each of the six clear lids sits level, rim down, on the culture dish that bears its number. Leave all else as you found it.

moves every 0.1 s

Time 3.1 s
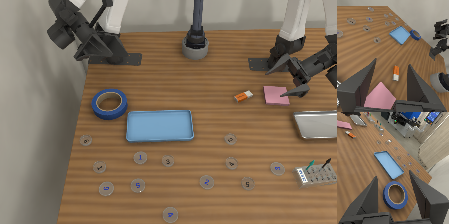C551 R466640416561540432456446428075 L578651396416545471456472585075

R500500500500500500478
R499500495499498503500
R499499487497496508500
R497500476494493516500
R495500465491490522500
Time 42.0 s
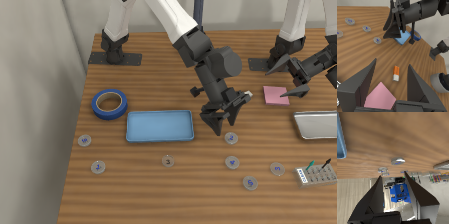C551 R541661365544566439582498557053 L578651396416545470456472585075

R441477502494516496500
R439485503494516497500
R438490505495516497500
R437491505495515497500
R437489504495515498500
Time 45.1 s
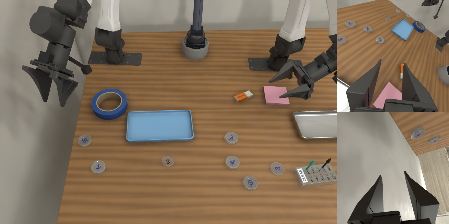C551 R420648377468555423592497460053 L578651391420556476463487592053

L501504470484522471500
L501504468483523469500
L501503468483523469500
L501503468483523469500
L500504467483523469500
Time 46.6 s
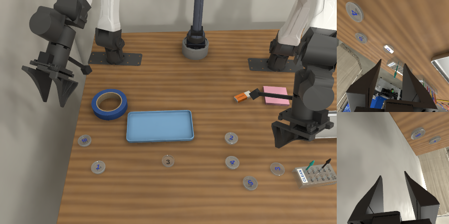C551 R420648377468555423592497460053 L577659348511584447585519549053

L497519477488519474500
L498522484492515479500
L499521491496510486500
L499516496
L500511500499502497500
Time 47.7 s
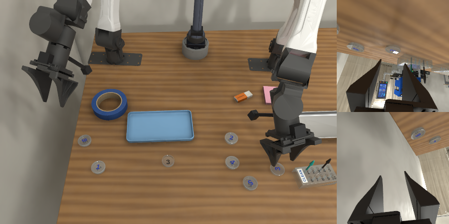C551 R420648377468555423592497460053 L576666340521570432596500529053

L498517501499498500500
L498519501499498500500
L498521500499499500500
L499521501499499500500
L499517501
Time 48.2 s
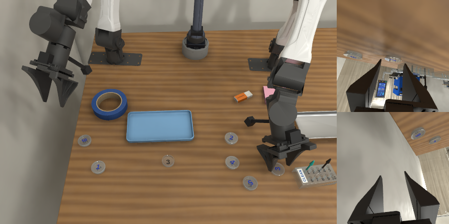C551 R420648377468555423592497460053 L575672340521569430595501530053

L500514501
hold
hold
L500509503501500499483
hold
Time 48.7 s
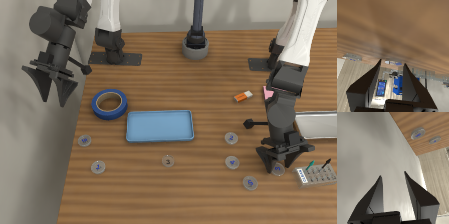C551 R420648377468555423592497460053 L575674339521568430595502530053

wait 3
L500509503502500499496
hold
hold
L499493500500500500500
L496478498498501501500
L487466499497505501500
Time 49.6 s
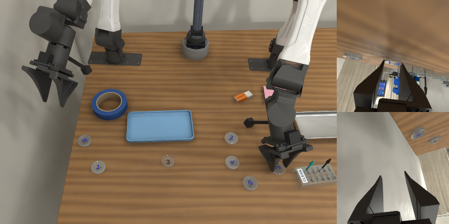C551 R420647377468555423592497460053 L575671339521568430595501530038

L477459500494509501500
L465462501491514502500
L459470503490517503500
L456479504491518503500
L457488506493519503500
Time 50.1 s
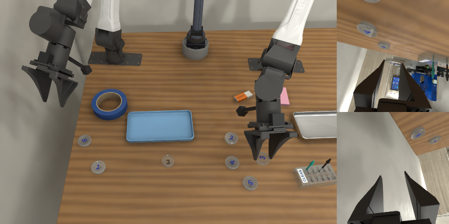C551 R420647377468555423592497460053 L559659341502560420599507508038

L456495506495520503500
L455499505497520503500
L453497503497520504500
L452498501498520504500
L451499500500520504500
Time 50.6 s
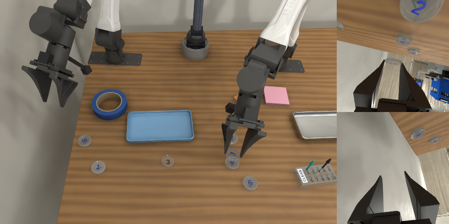C551 R420647377468555423592497460053 L539658343474556421597512477038

L451499500501520503500
L451501501502520503500
L452503502504520502500
L452507503505520500500
L453510504506520498500
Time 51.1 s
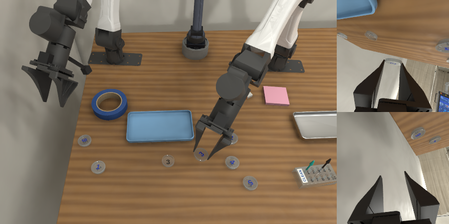C551 R420647377468555423592497460053 L518659344450558436585518450038

L453514505507520497500
L455516505507519496500
L461519505506516496500
L470520505505513496500
L480518503504509497500
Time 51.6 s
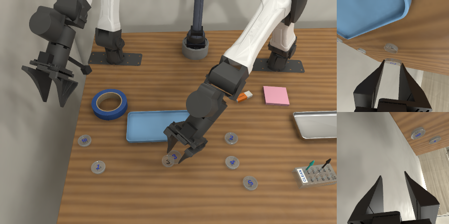C551 R420647377468555423592497460053 L501665345439565454571519432038

L487514501502505498500
hold
L495507502
hold
hold
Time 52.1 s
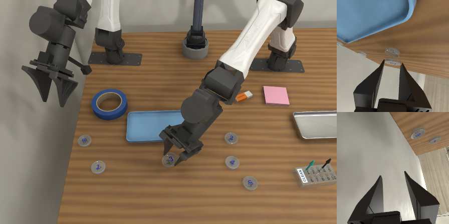C551 R420647377468555423592497460053 L499667345439566456570519431038

L495511505502501500500
L494518507503501500500
L494519507
L497516506501500499500
L498513506498500495500
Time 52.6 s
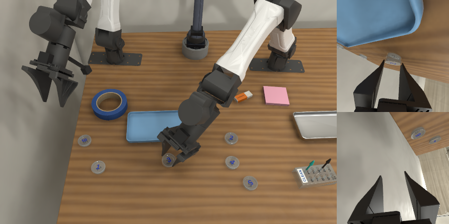C551 R420647377468555423592497460053 L498670346439566456570519431038

L498513506494500491500
L498514507491500488500
L498515506490500487500
L499513505493500491500
hold
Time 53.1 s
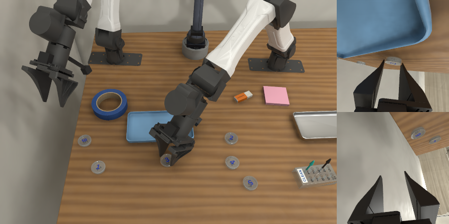C551 R420647377468555423592497460053 L496671347448566446572500431038

L501512504501501497500
L502512505
hold
L502511505501501497515
hold
L502512504
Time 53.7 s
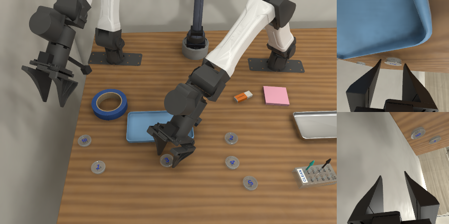C551 R420647377468555423592497460053 L496671347448566446572499430053

hold
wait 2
L500494502500501499500
L499479501499500501500
L502469506497501502500
L507460511494501504500
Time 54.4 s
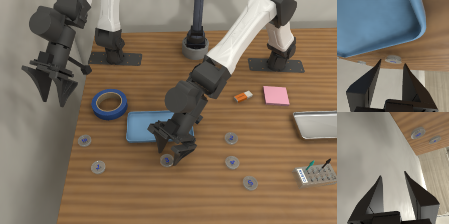C551 R420647377468555423592497460053 L497668348448566446572499430053

L515455519491501508500
L522457525489500510500
L528466530489500510500
L530476532492501507500
L531486532
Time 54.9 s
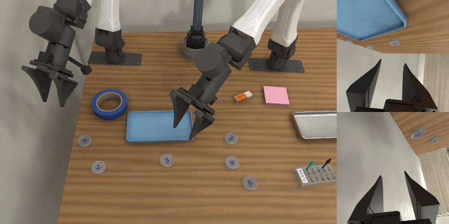C551 R420647377468555423592497460053 L509653360441551438572499430053

L527491529499501500500
L521493523500501499500
L514494516501501499500
L508496510
L504498507
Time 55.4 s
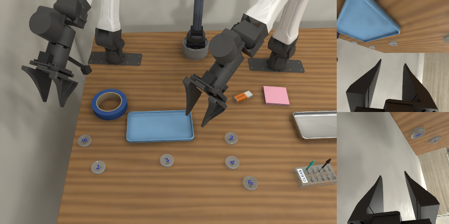C551 R420647377468555423592497460053 L517650367441552439572499430053

hold
hold
L502500504
hold
hold
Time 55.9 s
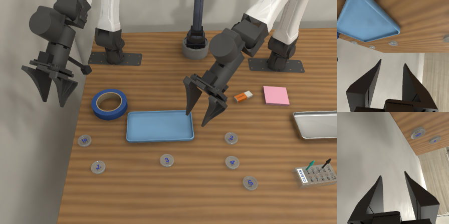C551 R420647377468555423592497460053 L517650367441552439572499430053

hold
hold
hold
hold
hold
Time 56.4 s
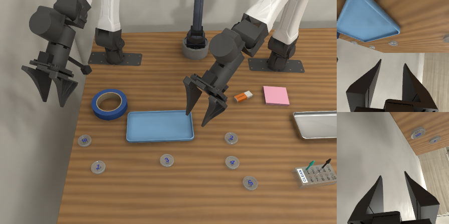C551 R420647377468555423592497460053 L517650367441552439572499430053

done
